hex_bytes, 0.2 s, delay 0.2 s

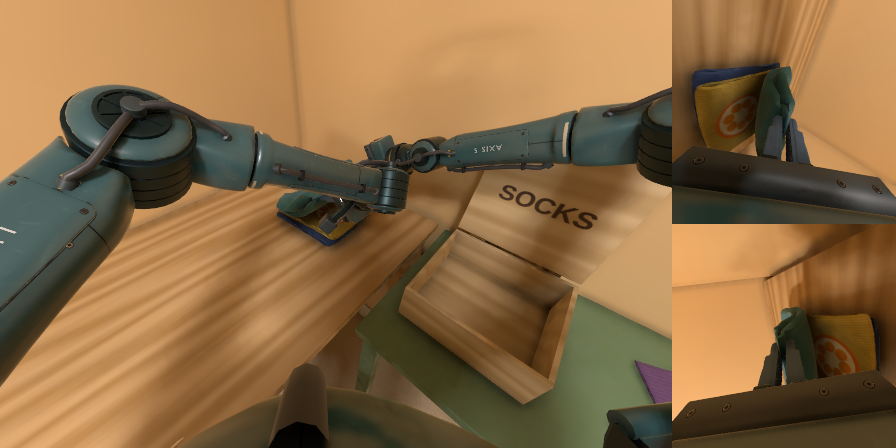R 54 320 575, -60 50 62, 40 86 -31, 7. L -28 318 469, -51 50 70, -41 -86 31, 7. Base. Head -6 41. Camera 461, 0 66 75, 100 0 0

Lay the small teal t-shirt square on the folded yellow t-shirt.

7F787E8027D18067EFEFB80477F8048287F87E5EFD800800800800800
